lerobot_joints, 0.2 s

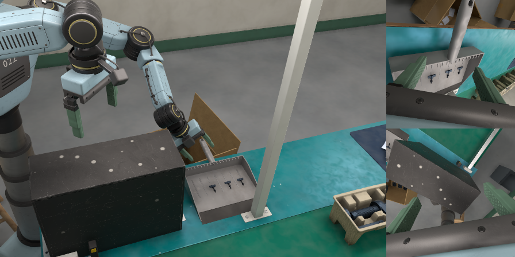R joints 131 16 -119 61 -49 97 -143, 515 -146 542, 0 0 -100, 0 -100 0, 110. L joints 69 36 -98 77 37 -64 13, 592 294 98, 50 31 -81, 61 54 58, 82. Torso joints 346. Camera 945 -646 1060, -29 70 -65, 90 42 5
{"right_j1.pos": 131.3, "right_j2.pos": 16.2, "right_j3.pos": -119.1, "right_j4.pos": 60.9, "right_j5.pos": -48.9, "right_j6.pos": 97.4, "right_j7.pos": -143.0, "right_grip.pos": 100, "left_j1.pos": 69.0, "left_j2.pos": 35.7, "left_j3.pos": -98.2, "left_j4.pos": 77.4, "left_j5.pos": 37.3, "left_j6.pos": -64.3, "left_j7.pos": 12.6, "left_grip.pos": 74, "t1.pos": 346.0}

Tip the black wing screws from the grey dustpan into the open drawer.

{"right_j1.pos": 131.3, "right_j2.pos": 16.2, "right_j3.pos": -119.1, "right_j4.pos": 60.8, "right_j5.pos": -48.9, "right_j6.pos": 97.4, "right_j7.pos": -143.0, "right_grip.pos": 100, "left_j1.pos": 67.9, "left_j2.pos": 34.2, "left_j3.pos": -98.1, "left_j4.pos": 72.9, "left_j5.pos": 37.4, "left_j6.pos": -61.6, "left_j7.pos": 11.2, "left_grip.pos": 45, "t1.pos": 346.0}
